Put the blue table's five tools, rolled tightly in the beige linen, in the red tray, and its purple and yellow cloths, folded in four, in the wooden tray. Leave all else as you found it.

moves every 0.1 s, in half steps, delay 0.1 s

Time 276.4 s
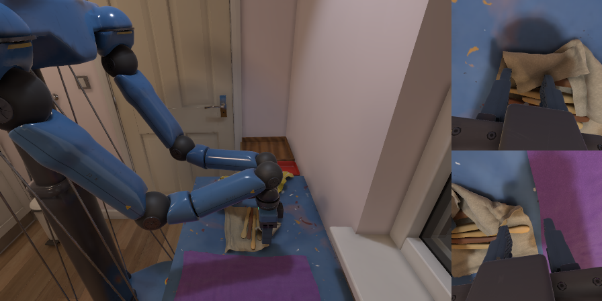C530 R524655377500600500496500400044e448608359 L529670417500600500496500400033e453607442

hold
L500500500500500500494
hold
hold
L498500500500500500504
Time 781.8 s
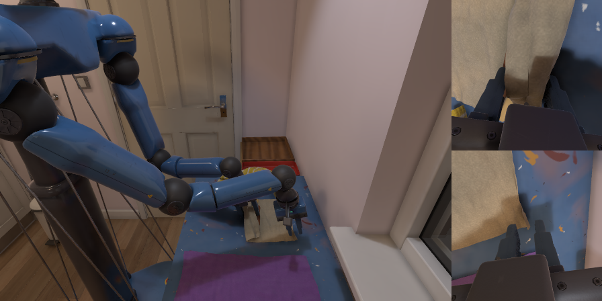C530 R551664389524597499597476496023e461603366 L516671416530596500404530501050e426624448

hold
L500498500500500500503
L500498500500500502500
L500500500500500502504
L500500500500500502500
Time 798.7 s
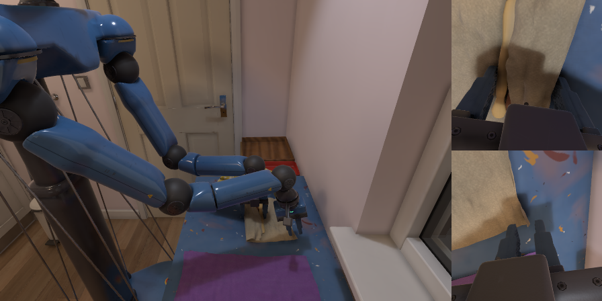C530 R551664389524597499597476496023e461603366 L519673416500600500400500501070e443618443

L498500500500500500496
L496500500
L496498500500500500496
L494500500
L494500500500500500496
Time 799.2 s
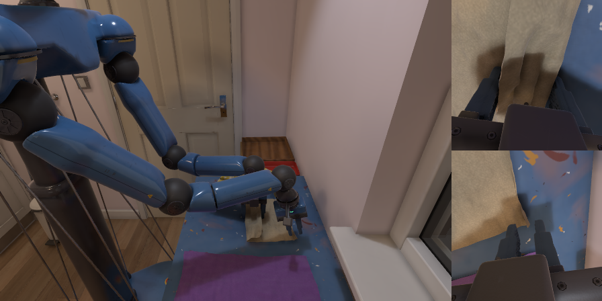C530 R551664389524597499597476496023e461603366 L518673416500600500400500501058e443618444

L494500500
L494500500500500500496
hold
L496498500
L494500500
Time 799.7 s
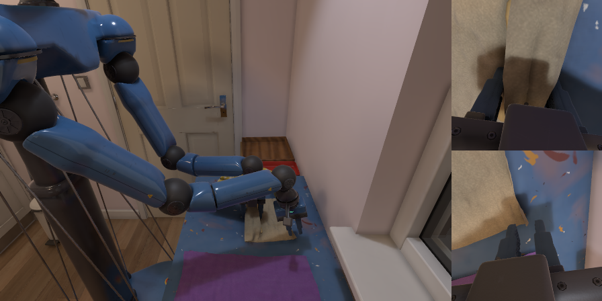C530 R551664389524597499597476496023e461603366 L517673416500600500400500501054e442619444

L494500498500500500496
L496500498
L496500500500500500496
hold
L496498500
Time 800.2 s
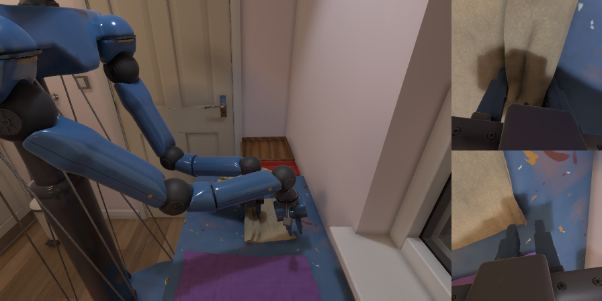C530 R551664389524597499597476496023e461603366 L515673416500600500400500501046e440619444

L498498500500500500496
L498500500
hold
hold
hold
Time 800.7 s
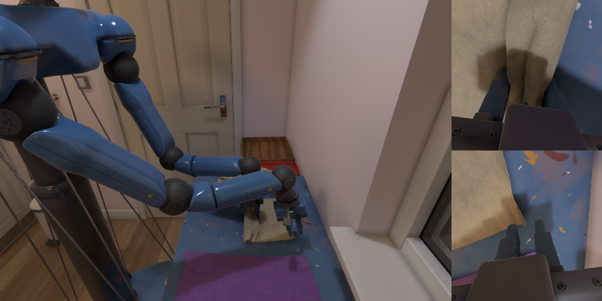C530 R551664389524597499597476496023e461603366 L515673416500600500400500501043e440619444

hold
hold
hold
hold
L500498500500500500503
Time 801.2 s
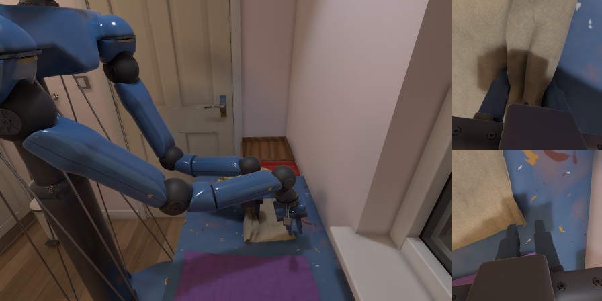C530 R551664389524597499597476496023e461603366 L515673416500600500400500501043e440619444

hold
L500500500500500500505
hold
hold
L498498500
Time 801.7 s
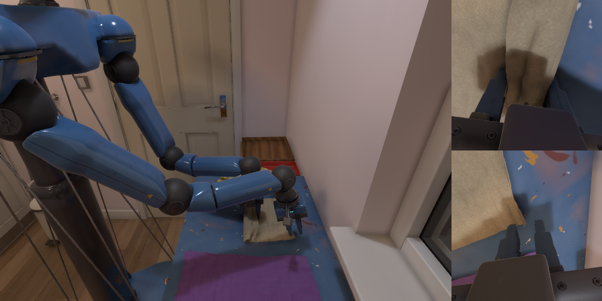C530 R551664389524597499597476496023e461603366 L515673416500600500400500502048e440619444

hold
hold
L500500500500500500504
hold
hold
